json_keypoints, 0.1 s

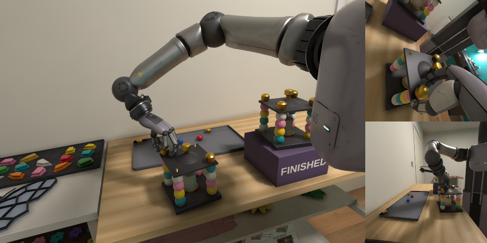R 436 -191 951, 1 0 -100, -96 27 -1, 35, tips 13 15 104, 19 63 106, 5 63 105, -8 34 55. Base. Camera 255 316 1239, 22 -91 -36, -98 -20 -9
{"arm": {"points": [435.7, -190.2, 1071.5, 462.7, -198.0, 951.6, 409.9, -183.2, 951.3], "thumb": [12.6, 15.5, 104.4], "index": [19.4, 63.0, 105.6], "middle": [5.5, 62.8, 105.1], "ring": [-8.3, 33.6, 55.0]}, "base": [0.0, 0.0, 0.000]}

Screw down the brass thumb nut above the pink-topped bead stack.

{"arm": {"points": [435.5, -190.7, 1072.5, 461.9, -181.1, 952.7, 410.4, -199.9, 952.4], "thumb": [12.5, 15.6, 104.4], "index": [19.4, 62.4, 105.6], "middle": [5.4, 63.0, 104.9], "ring": [-8.3, 33.6, 55.1]}, "base": [0.1, 0.1, 0.000]}
